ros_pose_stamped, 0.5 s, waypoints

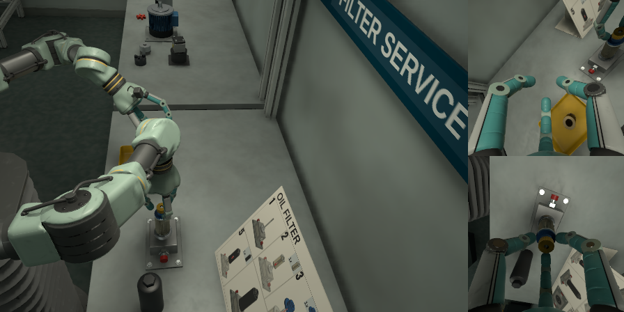R 523 10 164, -1 0 -100, 97 -24 -1, 37, tips 0 -27 146, 23 13 147, -23 13 147. L 533 227 251, 68 -30 -67, -41 -91 0, 40, tips 0 28 147, 25 -14 147, -24 -14 146. Base. Camera 521 -607 931, 20 70 -68, 98 -19 10
right_pose: {position: {x: 0.5232, y: 0.0098, z: 0.1637}, orientation: {x: -0.787, y: -0.617, z: 0.003, w: 0.002}}
right_gripper: {position: 0.0373}
right_thumb: {thumb_x: 0.0000, thumb_y: -0.0270, thumb_z: 0.1463}
right_index: {index_x: 0.0228, index_y: 0.0134, index_z: 0.1467}
right_middle: {middle_x: -0.0231, middle_y: 0.0131, middle_z: 0.1468}
left_pose: {position: {x: 0.5331, y: 0.2268, z: 0.2513}, orientation: {x: 0.893, y: -0.190, z: 0.398, w: 0.085}}
left_gripper: {position: 0.0402}
left_thumb: {thumb_x: 0.0000, thumb_y: 0.0279, thumb_z: 0.1468}
left_index: {index_x: 0.0245, index_y: -0.0142, index_z: 0.1468}
left_middle: {middle_x: -0.0244, middle_y: -0.0139, middle_z: 0.1463}
base: {forward: 0.0000, left: 0.0000, turn_left: 0.000}

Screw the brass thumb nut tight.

right_pose: {position: {x: 0.5234, y: 0.0102, z: 0.1633}, orientation: {x: -0.477, y: -0.879, z: 0.001, w: 0.003}}
right_gripper: {position: 0.0377}
right_thumb: {thumb_x: 0.0000, thumb_y: -0.0271, thumb_z: 0.1462}
right_index: {index_x: 0.0222, index_y: 0.0137, index_z: 0.1463}
right_middle: {middle_x: -0.0226, middle_y: 0.0128, middle_z: 0.1461}
left_pose: {position: {x: 0.5332, y: 0.2269, z: 0.2514}, orientation: {x: 0.893, y: -0.190, z: 0.398, w: 0.085}}
left_gripper: {position: 0.0405}
left_thumb: {thumb_x: 0.0000, thumb_y: 0.0283, thumb_z: 0.1467}
left_index: {index_x: 0.0256, index_y: -0.0145, index_z: 0.1468}
left_middle: {middle_x: -0.0245, middle_y: -0.0138, middle_z: 0.1462}
